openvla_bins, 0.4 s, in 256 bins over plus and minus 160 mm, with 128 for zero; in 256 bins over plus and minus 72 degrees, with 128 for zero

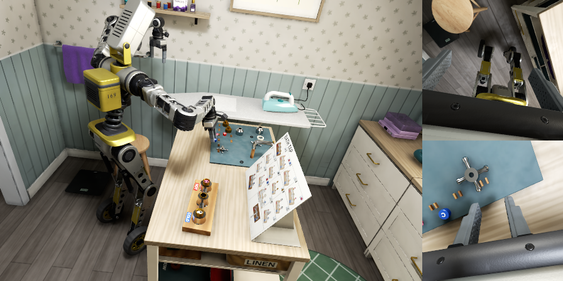R 13 -13 1443, 14 87 47, -25 49 -83, 34. L -333 -515 1671, -11 84 53, 72 44 -54, 110. Base. Camera 852, 11 -84 -53

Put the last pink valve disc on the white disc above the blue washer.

135 92 195 128 119 113 79 128 128 128 128 128 128 255 128 128 128
